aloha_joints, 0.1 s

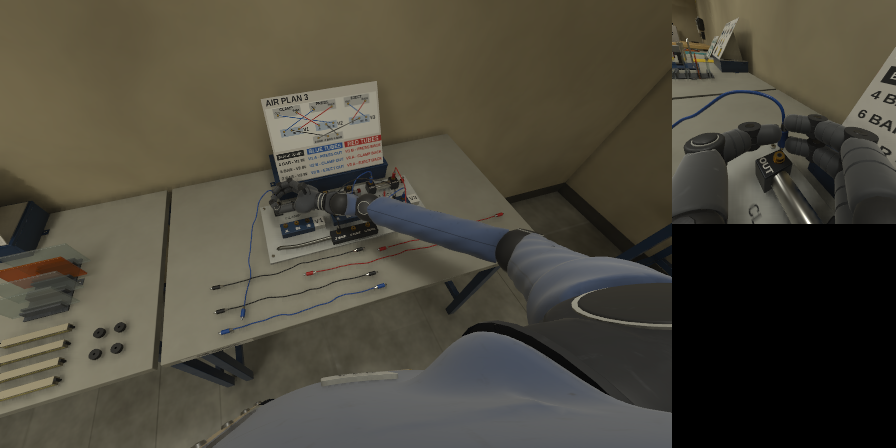R joints 31 39 -59 94 -8 5 132, 846 -2 83, 57 80 -18, 82 -57 5, 3, tips 0 -14 160, 15 9 160, -15 12 161. Torso joints 885. Base. Head -16 53. Camera 127 -27 829, 57 -17 -80, -28 -96 0
[0.546, 0.673, -1.026, 1.634, -0.139, 0.082, 2.298, 0.02, 0.000, -0.014, 0.160, 0.015, 0.009, 0.160, -0.015, 0.012, 0.161, 0.885, 0.000, 0.000, 0.000, -0.287, 0.929]

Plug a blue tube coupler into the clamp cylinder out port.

[0.547, 0.673, -1.037, 1.629, -0.132, 0.086, 2.304, 0.00, 0.000, -0.003, 0.153, 0.015, 0.002, 0.156, -0.015, 0.001, 0.155, 0.884, 0.000, 0.000, 0.000, -0.286, 0.929]
